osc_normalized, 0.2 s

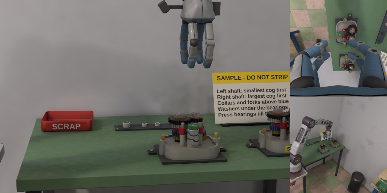R 856 115 250, 0 0 -100, 1 100 0, 50, tips 19 -33 146, 18 33 146, -18 33 146, -18 -33 147. Camera 581 -983 406, 14 97 -21, 99 -14 0

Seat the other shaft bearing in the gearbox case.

done
